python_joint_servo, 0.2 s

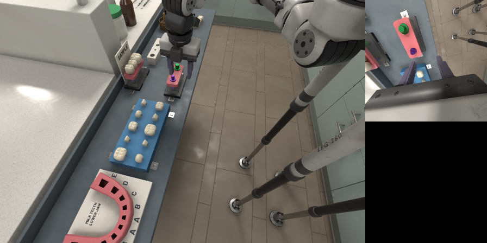R joints 58 89 -79 133 96 -98 -19, 585 46 989, 0 1 -100, -100 -8 0, 52. Torso joints 676. Base. Camera 404 471 1403, 21 -50 -84, -93 -37 -1
arm.servo_j([1.021, 1.545, -1.385, 2.324, 1.677, -1.717, -0.339])
arm.gripper.move(0.052)
torso.move(0.676)
base.move(0.000, 0.000, 0.000)

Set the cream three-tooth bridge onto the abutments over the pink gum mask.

arm.servo_j([1.137, 1.548, -1.394, 2.307, 1.668, -1.718, -0.464])
torso.move(0.678)
